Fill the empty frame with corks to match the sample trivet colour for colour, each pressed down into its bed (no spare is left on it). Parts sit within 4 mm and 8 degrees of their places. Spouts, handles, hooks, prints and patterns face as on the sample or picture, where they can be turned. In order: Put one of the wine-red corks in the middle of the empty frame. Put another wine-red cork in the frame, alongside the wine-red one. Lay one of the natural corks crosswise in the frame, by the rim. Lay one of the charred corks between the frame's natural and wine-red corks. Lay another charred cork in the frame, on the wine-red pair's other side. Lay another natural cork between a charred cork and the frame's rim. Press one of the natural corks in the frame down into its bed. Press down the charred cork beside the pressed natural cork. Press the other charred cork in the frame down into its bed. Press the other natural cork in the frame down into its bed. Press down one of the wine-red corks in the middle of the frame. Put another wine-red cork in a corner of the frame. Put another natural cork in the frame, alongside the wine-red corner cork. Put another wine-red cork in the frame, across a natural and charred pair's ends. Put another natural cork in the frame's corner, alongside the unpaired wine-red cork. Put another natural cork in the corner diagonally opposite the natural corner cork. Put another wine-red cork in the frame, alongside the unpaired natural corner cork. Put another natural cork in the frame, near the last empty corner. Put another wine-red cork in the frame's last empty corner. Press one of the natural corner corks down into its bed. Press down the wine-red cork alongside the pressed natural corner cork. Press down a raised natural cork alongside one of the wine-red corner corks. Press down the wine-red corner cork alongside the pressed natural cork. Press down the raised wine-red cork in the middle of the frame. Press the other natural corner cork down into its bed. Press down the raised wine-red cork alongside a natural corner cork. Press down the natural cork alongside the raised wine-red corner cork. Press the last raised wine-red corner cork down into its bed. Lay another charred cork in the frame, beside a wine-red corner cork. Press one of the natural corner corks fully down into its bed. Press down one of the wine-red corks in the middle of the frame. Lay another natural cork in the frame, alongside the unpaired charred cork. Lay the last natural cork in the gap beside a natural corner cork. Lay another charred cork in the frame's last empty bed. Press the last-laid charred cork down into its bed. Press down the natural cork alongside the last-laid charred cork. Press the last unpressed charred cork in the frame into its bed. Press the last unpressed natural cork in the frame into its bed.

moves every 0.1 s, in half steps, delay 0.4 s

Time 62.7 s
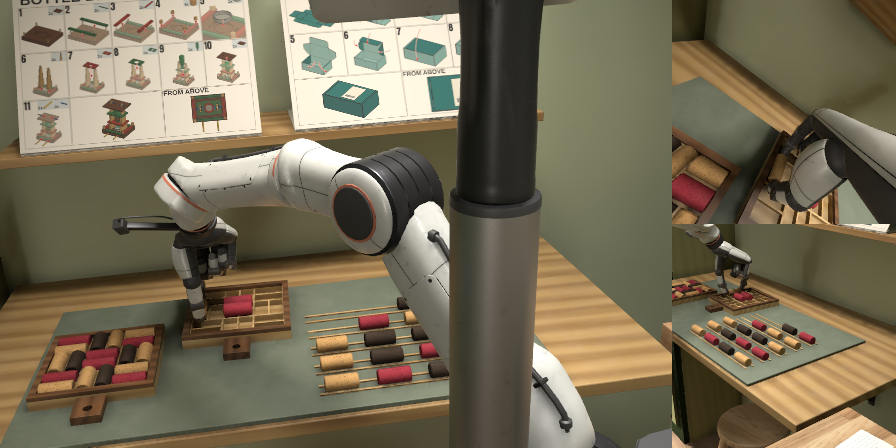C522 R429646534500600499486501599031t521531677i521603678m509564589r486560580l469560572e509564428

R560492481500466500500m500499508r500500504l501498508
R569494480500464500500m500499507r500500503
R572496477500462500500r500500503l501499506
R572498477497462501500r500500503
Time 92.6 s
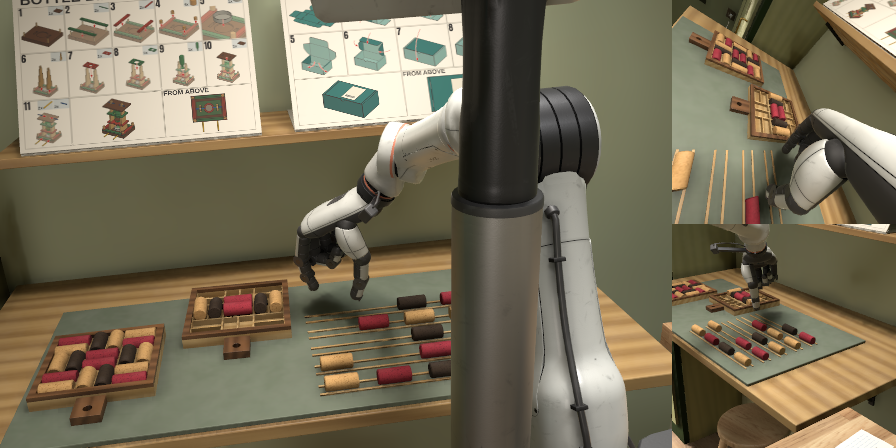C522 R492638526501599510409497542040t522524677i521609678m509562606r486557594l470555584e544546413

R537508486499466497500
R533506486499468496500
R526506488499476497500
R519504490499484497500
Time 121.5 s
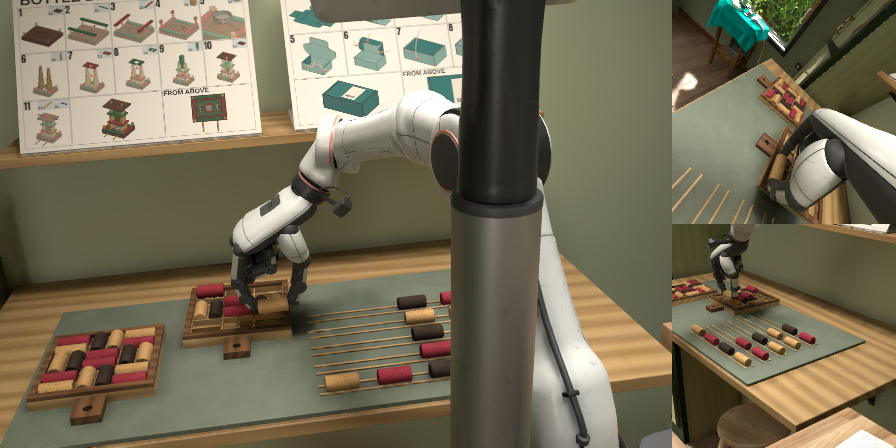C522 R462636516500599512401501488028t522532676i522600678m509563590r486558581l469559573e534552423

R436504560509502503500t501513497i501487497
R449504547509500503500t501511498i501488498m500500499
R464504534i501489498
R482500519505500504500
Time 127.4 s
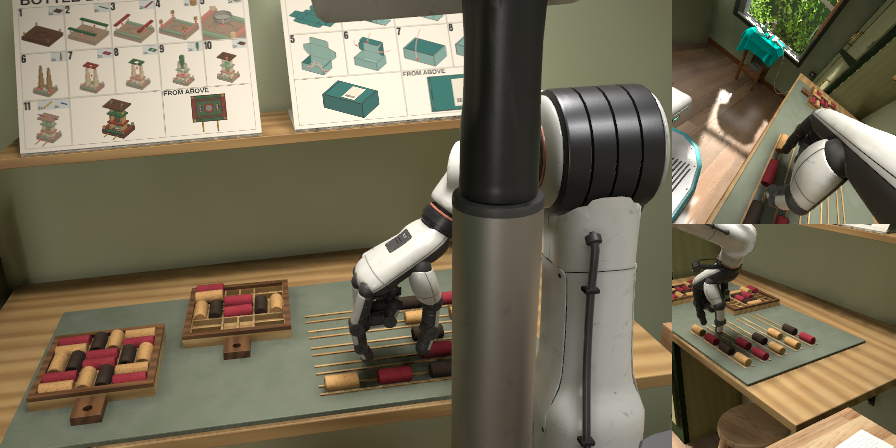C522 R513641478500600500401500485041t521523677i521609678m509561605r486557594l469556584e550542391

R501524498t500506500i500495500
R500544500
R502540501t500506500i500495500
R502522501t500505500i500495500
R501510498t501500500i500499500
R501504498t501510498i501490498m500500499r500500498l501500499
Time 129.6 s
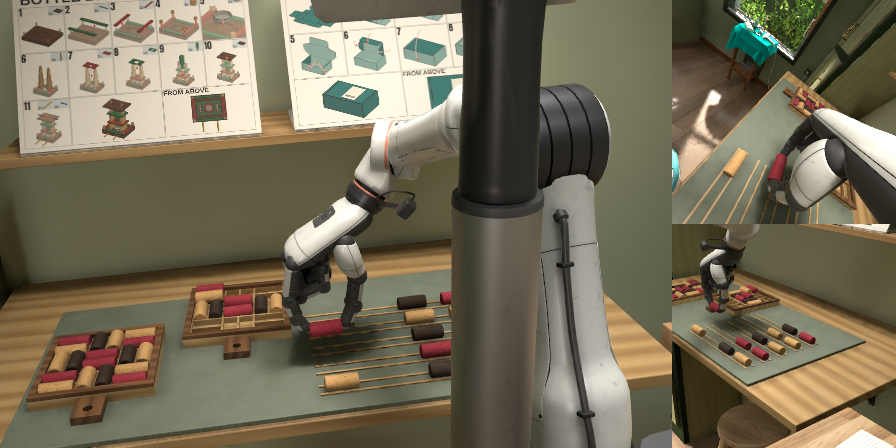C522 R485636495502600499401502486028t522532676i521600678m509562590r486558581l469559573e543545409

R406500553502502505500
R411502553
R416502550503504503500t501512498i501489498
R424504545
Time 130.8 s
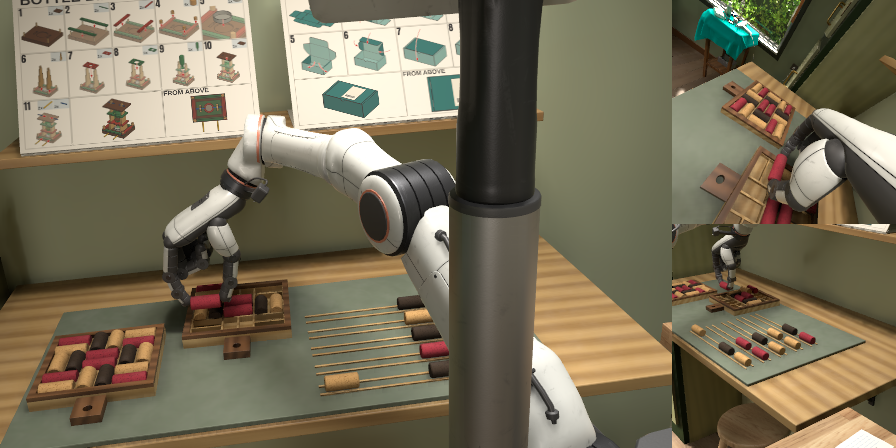C522 R434637524501600499401501489028t522532676i521600678m509564589r485561580l469560572e517572443

R503498499
hold
Rt500511498i501489498
Rt500509498i501490498
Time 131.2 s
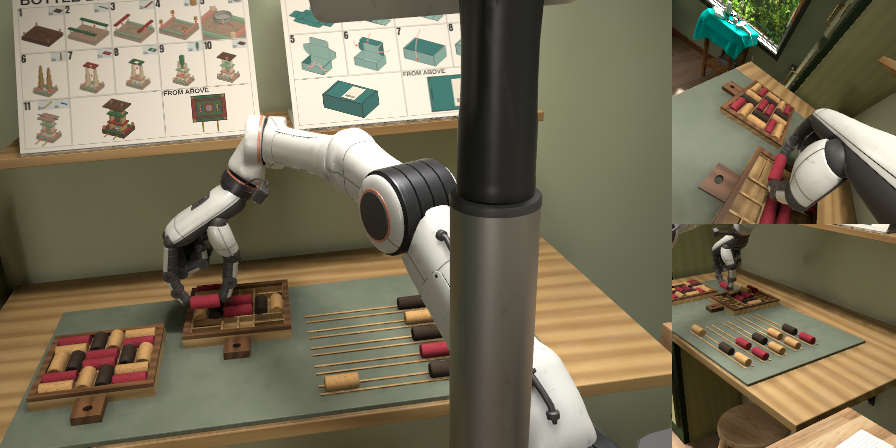C522 R434637524500600499401500489028t522532676i522600678m509564589r485561580l469560572e517572443

Ri501491498
R504496499t501508498
Rt501509498
Rt501513498i501487498
Rt501517497i502484497
Rt501519496i502482496
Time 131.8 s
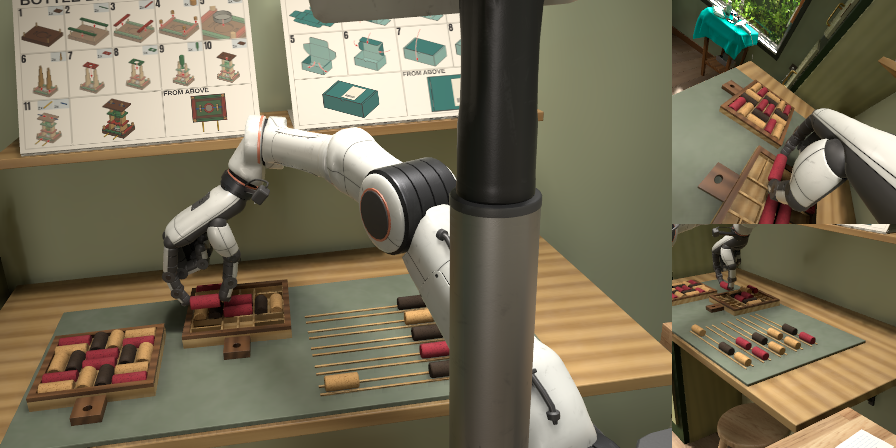C522 R434637524500600500401500489028t521532676i521600678m509564589r485561580l469560572e517571443

R501512498t501516497i502484497
R501536498t501514497i502486497
R499544497499500502500t501513498i502487498
R496526499t501511498i502489498
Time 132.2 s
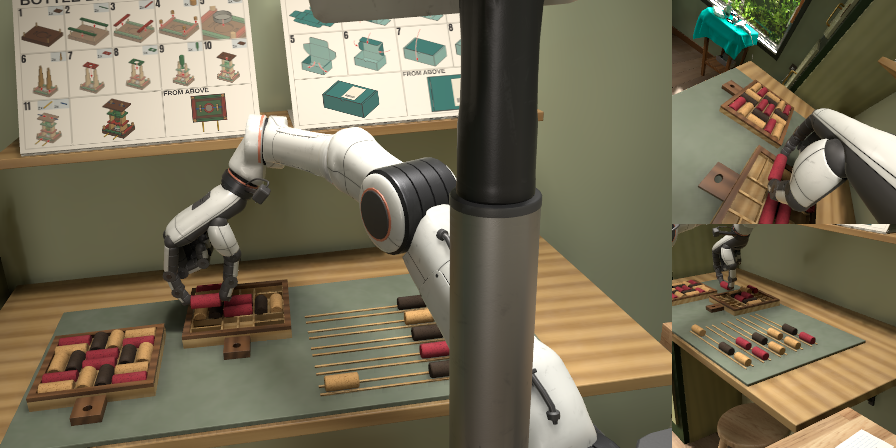C522 R434637524500600500401500489028t521533676i521600678m509564589r485561580l469560572e517571443

R498508499i501489498
R501502498t501510499i501490498
R503502499t501509499
Ri501491498
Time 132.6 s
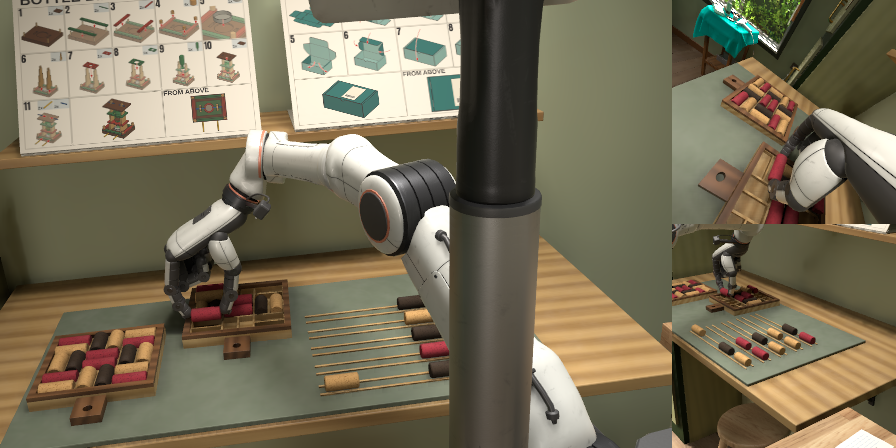C522 R433644524500600499401500489028t521533676i522600678m509564589r485561580l469560572e517572443

R503500499t501508498i501492498
Rt501507499i501493499
Rt501509499
Rt500504499i500496499
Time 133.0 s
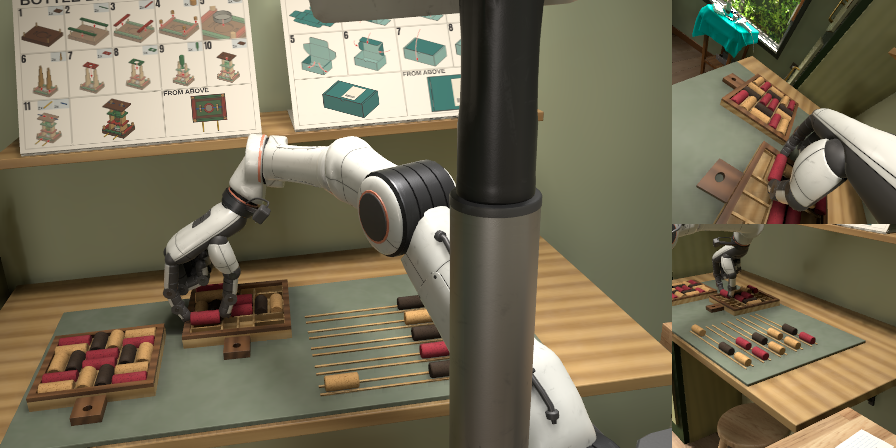C522 R433645524499600500401499489029t521532677i522600678m509564589r485561580l469560572e517572444

R503502499t499500500i500500499
Rt500499500i500501500
Rt500499500i500502500
Rt500498500i500503501
Rt500497500i500504501
R503486499t500493500i500509501m500499506r500499502l501497503
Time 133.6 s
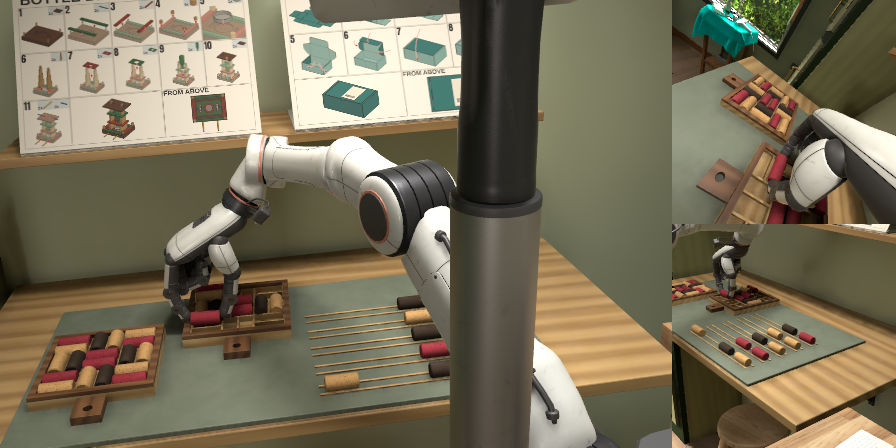C522 R433645524499600500401499489030t521530677i522601677m509564589r485561580l469560572e517572444

R505462498t500495500i499511500m500499508r500497509l500498504
R518452485i500505500m500499508r500499507l501497508
R541466468m499500509r500499504l500500505
R562486452i500498500m499499508r500500503l501499503
R574494442m500499506r500500503l500500502
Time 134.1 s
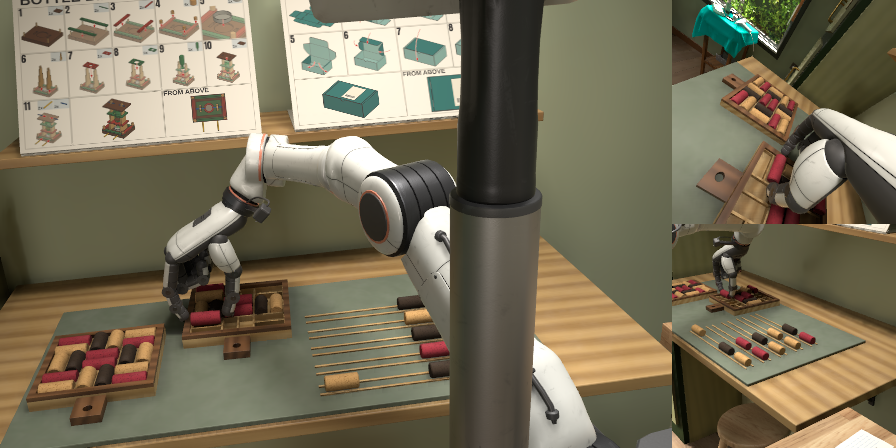C522 R433642524499600500401499489040t521524677i521609678m509563594r486559583l469557575e517572443

R581496436499498497500m500500503r500500503l501500502
R581496434r500500503l501500502
R581496436r500500503l501500502
R581498434498498499500r500499502l500500502
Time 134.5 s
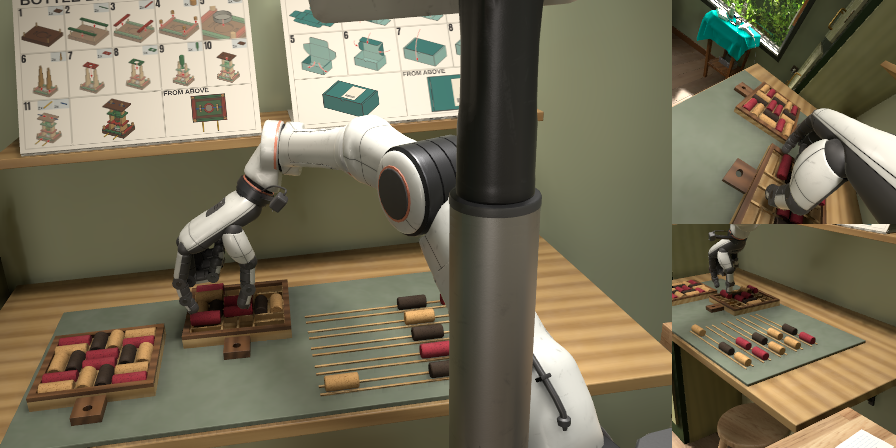C522 R445638515499600501401499489041t521524677i521610678m509562604r486558589l469556580e525559433

R581498436r500499502l500499502
R581498436
R581500436497498497500
R581502434
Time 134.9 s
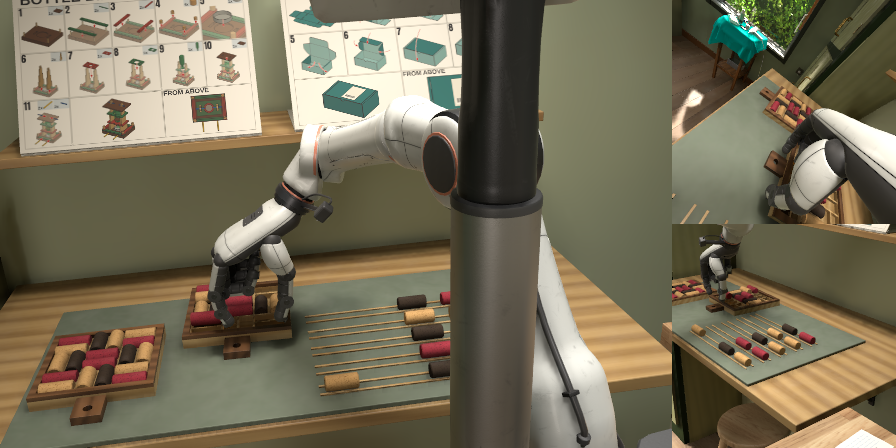C522 R462638501499600501401499488041t521523677i521609678m509562605r486558592l470556583e536549417

R576504436497498497500
R570508442
R559510453497498497500
R545510465
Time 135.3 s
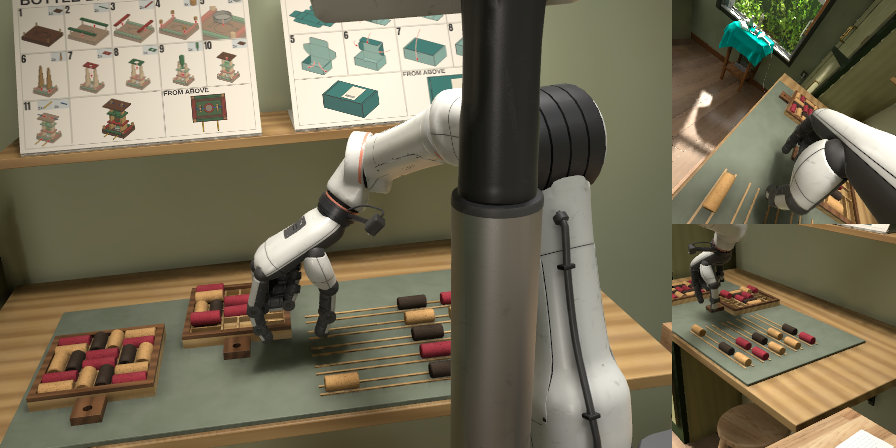C522 R479638487499600501401499487041t521523677i521609678m509562605r486557594l469555584e544543402

R529508479
hold
hold
hold
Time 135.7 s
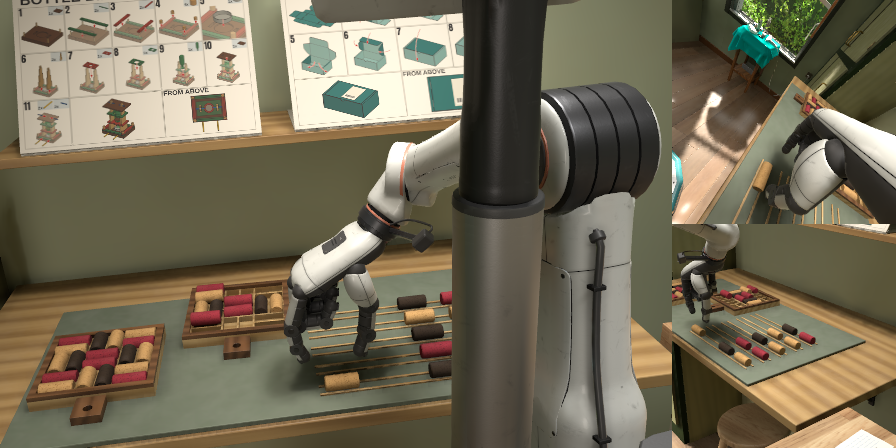C522 R492640476499600501401499487041t521523677i521609678m509562605r486557594l469555584e549542391

hold
hold
hold
hold
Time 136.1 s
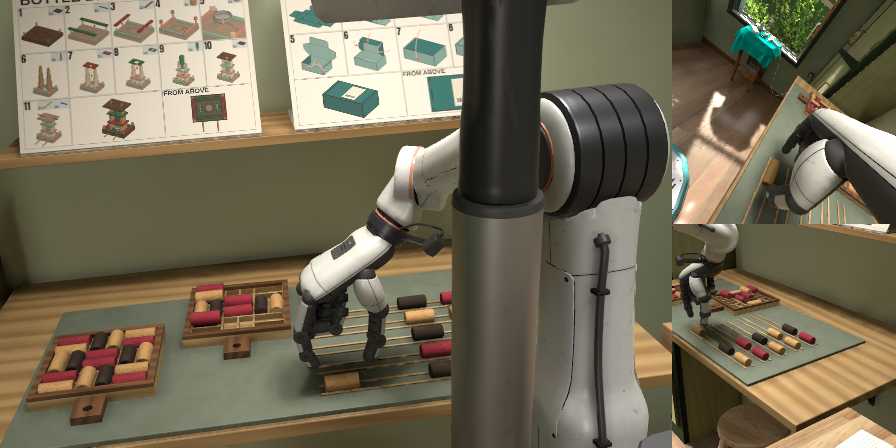C522 R493641475500600500401500486041t521523677i521609678m509562605r486557594l469555585e549542390

R500500500
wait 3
R500522500t500506500i500495500
R500544500500504500500
R500542500t500506500i500495500
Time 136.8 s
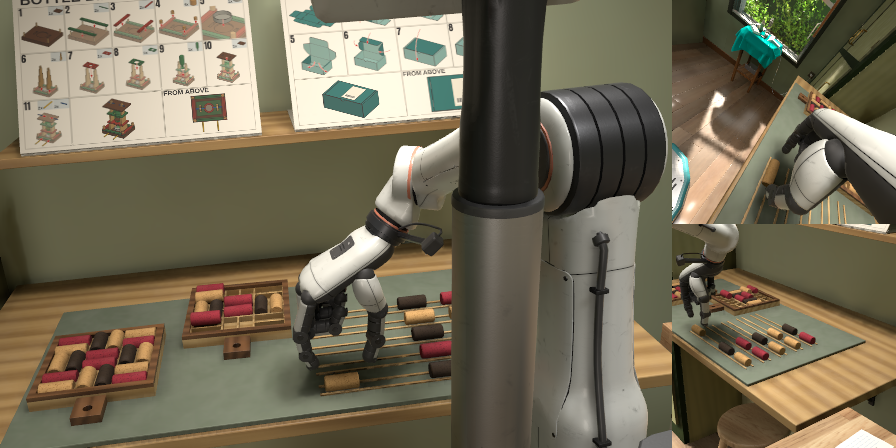C522 R493641475500600500401500486041t521523677i521609678m509562605r486557594l469555585e549542391

R500522500t500505500i500495500
R502510501t500504500i500495500
Rt500501500i500499500
Rt501509498i501491498m500500498r500500498l501500499
R501494498t501520495i502480495m500500495r500500496l501501496
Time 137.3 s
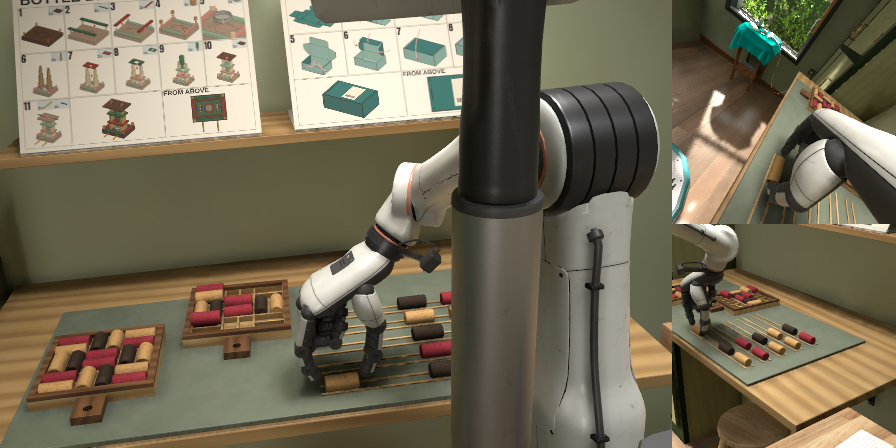C522 R493648475501600499401500488033t521529677i521605678m509562605r486557594l469555585e548542393

R501478498t502527493i503473493r500500496
R498460499t502525494i503475494m500500495r500500496l501501496
R486448510i503475494m500500496r500500496l501501496
R471446521m500500496r500501496
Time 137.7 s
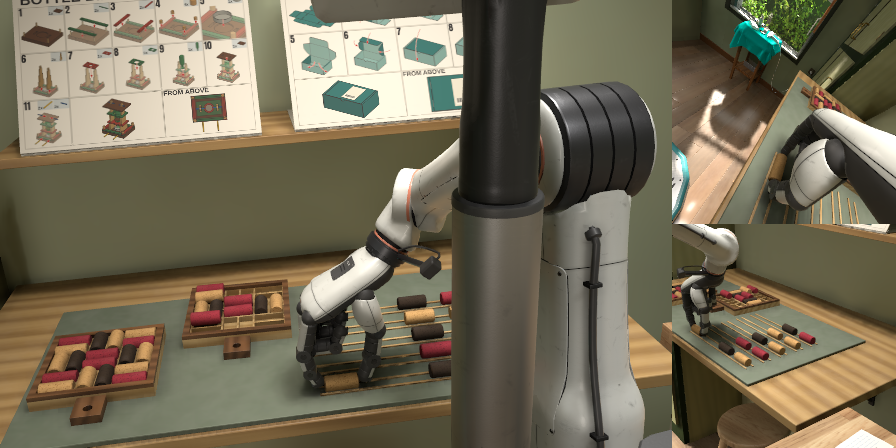C522 R493649476500600500401500488029t521532677i522602678m509562605r486557593l469555584e548542394

R448458539t501523495i502477495m500500496r500501496l500501497
R431476550t501521495i502479495m500500496r500501496l500501497
R423490555t501520496i502481496m500500496r500501496l500501497
R422496557501502503500t501517497i502483497m500500496r500501496l500501497
